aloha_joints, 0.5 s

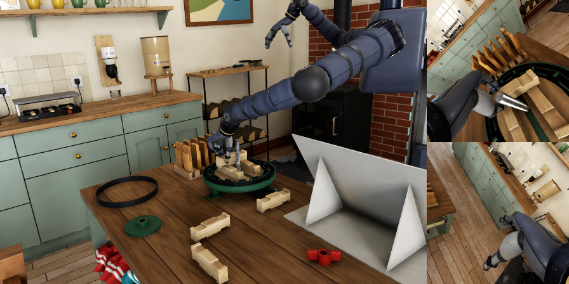R joints 80 57 -43 108 -111 102 -141, 530 -302 489, 0 0 -100, 100 0 0, 96, tips 15 -12 123, 21 106 124, 4 106 125, -13 107 122, -28 104 102. L joints 61 61 -85 86 84 -31 -10, 575 321 116, 2 -2 -100, -85 53 -3, 20, tips 15 -29 124, 24 -64 125, 6 -64 125, -10 -43 56, -22 -41 51. Torso joints 787. Base. Camera 62 1389 560, 44 -85 -30, -90 -44 -7
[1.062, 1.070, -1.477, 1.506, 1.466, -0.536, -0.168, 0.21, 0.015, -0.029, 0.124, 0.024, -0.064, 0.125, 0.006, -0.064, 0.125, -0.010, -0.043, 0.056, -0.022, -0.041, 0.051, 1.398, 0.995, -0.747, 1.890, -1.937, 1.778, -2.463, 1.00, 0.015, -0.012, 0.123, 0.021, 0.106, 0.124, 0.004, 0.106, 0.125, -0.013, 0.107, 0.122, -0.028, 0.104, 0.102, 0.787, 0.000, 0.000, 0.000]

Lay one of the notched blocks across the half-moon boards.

[1.048, 1.066, -1.485, 1.525, 1.341, -0.511, -0.080, 0.06, 0.016, -0.053, 0.115, 0.022, -0.053, 0.121, 0.006, -0.051, 0.119, -0.011, -0.042, 0.056, -0.022, -0.041, 0.051, 1.399, 0.993, -0.747, 1.888, -1.937, 1.779, -2.464, 1.00, 0.015, -0.012, 0.123, 0.021, 0.106, 0.124, 0.004, 0.106, 0.125, -0.013, 0.107, 0.122, -0.028, 0.104, 0.102, 0.787, 0.000, 0.000, 0.000]
